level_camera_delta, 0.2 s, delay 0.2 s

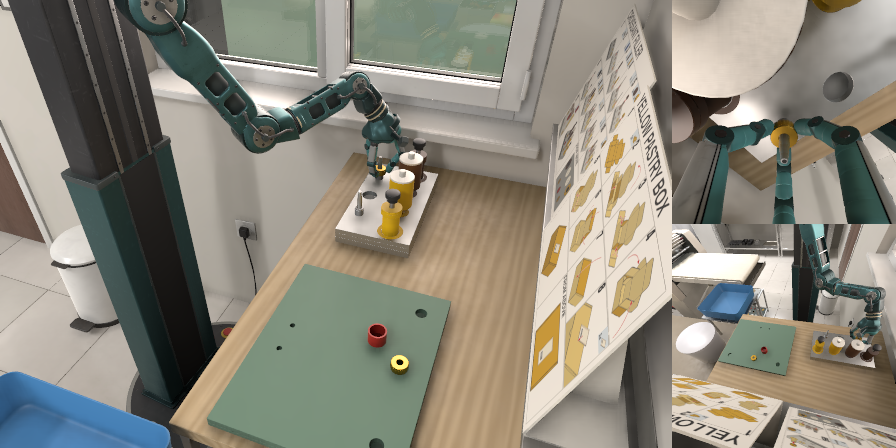R 111 735 1187, 1 100 -1, -100 1 -3, 28, tips 0 -22 152, 20 11 152, -18 11 152. Base. Camera 810, 0 61 79, 100 1 0

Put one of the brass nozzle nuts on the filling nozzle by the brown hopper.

R500502499500500500485t500513494i483489491m518491491 B500500500
